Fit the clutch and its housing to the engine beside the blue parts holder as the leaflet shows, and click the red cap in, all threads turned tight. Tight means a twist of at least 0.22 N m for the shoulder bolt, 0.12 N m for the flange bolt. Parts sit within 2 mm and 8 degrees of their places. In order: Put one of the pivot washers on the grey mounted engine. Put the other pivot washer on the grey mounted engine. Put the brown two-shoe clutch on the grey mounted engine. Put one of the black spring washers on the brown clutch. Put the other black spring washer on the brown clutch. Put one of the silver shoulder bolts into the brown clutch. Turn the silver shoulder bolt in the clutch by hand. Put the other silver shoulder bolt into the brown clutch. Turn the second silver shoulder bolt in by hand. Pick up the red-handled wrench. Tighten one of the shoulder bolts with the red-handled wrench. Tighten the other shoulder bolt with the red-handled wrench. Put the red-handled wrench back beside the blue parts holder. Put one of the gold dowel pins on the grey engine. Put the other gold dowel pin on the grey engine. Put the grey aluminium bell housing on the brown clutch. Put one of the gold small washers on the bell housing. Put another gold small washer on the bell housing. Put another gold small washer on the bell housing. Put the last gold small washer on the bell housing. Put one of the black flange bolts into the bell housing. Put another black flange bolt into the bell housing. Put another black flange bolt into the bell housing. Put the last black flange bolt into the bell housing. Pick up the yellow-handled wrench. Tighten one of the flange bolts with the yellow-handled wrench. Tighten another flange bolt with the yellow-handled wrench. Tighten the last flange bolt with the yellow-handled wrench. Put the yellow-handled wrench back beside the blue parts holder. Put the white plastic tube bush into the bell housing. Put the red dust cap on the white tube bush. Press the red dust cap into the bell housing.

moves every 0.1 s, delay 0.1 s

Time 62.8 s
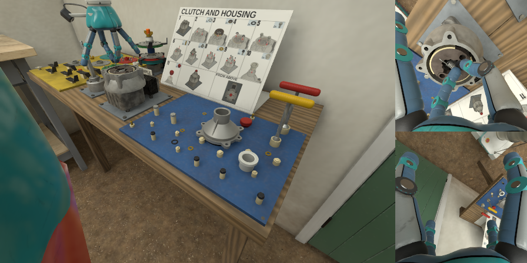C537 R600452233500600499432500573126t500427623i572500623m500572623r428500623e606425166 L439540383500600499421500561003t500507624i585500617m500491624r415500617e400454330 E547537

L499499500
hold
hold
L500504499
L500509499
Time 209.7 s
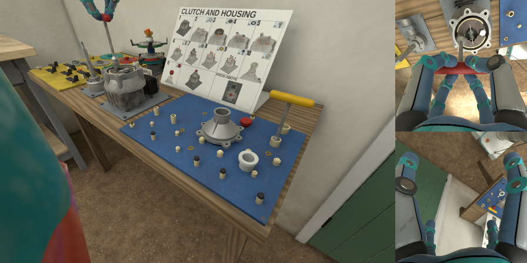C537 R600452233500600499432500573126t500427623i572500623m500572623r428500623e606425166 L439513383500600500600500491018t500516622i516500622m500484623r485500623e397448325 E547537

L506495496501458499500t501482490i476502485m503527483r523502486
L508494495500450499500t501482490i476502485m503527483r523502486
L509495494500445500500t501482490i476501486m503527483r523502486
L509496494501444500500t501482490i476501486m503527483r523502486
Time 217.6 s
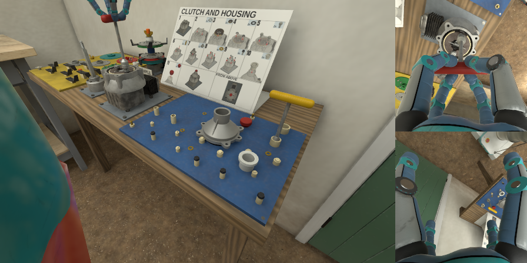C537 R600452233500600499432500573126t500427623i572500623m500572623r428500623e606425166 L449513375499600500560500420018t500516622i516500622m500484623r485500623e398447325 E547537

L499498500501444499500t501482489i476501485m504527482
L499498499501445499500t501482489i476501485m504527482
L500498499501445499500t501482489i476501485m504527482
L500498499500444499500t501482490m504527483r523501486
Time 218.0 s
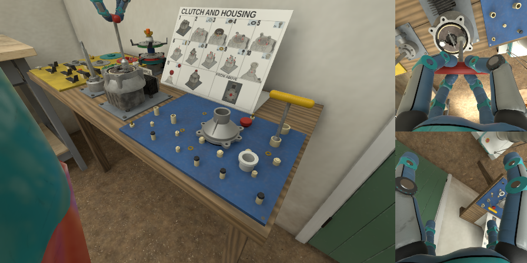C537 R600452233500600499432500573126t500427623i572500623m500572623r428500623e606425166 L449513375500600500599500490018t500516622i516500622m500484623r485500623e398447325 E547537

L500499500500444499500t501482490m504527483r523501486
L500499500501444499500t501482490m504527483r523501486
L500498499501444500500t501482489i476501485m504527482
L499498499501445500500t501482489i476501485m504527482
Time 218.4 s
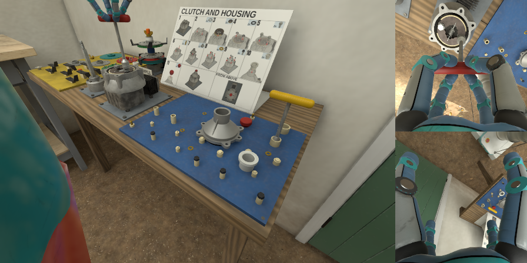C537 R600452233500600499432501573126t500427623i572500623m500572623r428500623e606425166 L449513375500600500575500566018t500516622i516500622m500484623r485500623e398447325 E547537

L500499499501445499500t501482489i476501485m504527482
L500498499501444499500t501482490m504527483r523501486
L500498499500444499500t501482490m504527483r523501486
L500498500500445499500t501482490m504527483r523501486
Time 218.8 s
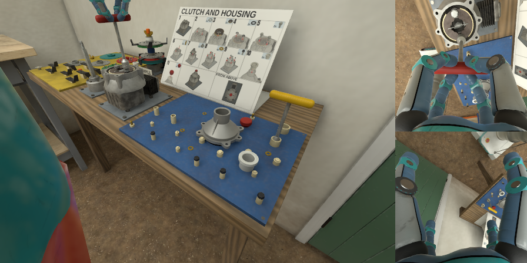C537 R600452233500600499432500573126t500427623i572500623m500572623r428500623e606425166 L449513375500600500502500600018t500516622i516500622m500484623r485500623e398446325 E547537

L499499500500451500500t501482489i476501485m504527482
L499499499501462500500t501482489i476501485m504527482
L500498499501476500500t501482489m504527482
L500498499500489500500t501482490m504527483
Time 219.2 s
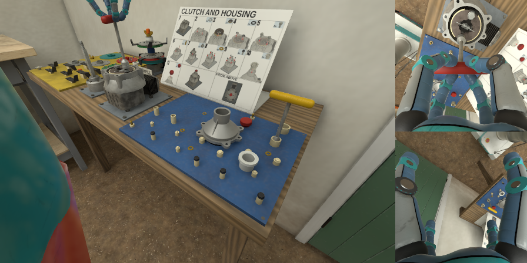C537 R600452233500600499432501573126t500427623i572500623m500572623r428500623e606425166 L449513375500600500442500581018t500516622i516500622m500484623r485500623e398446325 E547537

Lt501482490m504527483
Lt501482490m504527483
Lt501482489m504527482
Lt501482489m504527482
Lt501482489m504527482
Lt501482490m504527483
L500499500t501482490m504527483
L500500500t501482490m504527483
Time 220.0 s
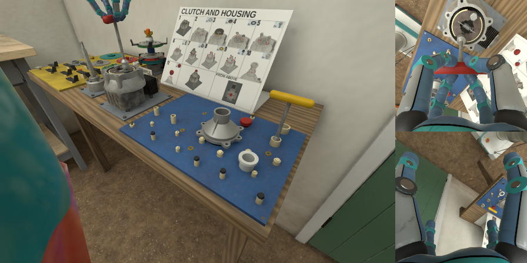C537 R600452233500600499432500573126t500427623i572500623m500572623r428500623e606425166 L449513375500600500438500578018t500516622i516500622m500484623r485500623e398446325 E547537

L500502500t501482489m504527482
L499504499t501482489m504527482
L499504499t501482489m504527482
Lt501482490m504527483
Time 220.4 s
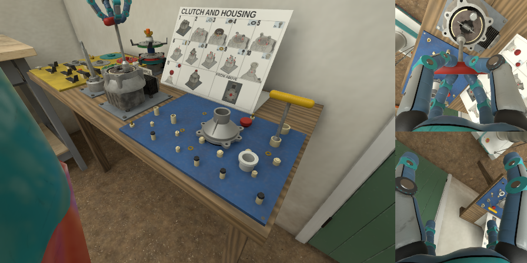C537 R600452233500600499432500573126t500427623i572500623m500572623r428500623e606425166 L449514375500600500438500578018t500516622i516500622m500484623r485500623e398447325 E547537

Lt501482490m504527483
Lt501482490m504527483
Lt501482490m504527483
L500499499500502500500t501482490m504527483
L500499500500511500500t501482490m504527483
L499499500500523500500t501482490m504527483
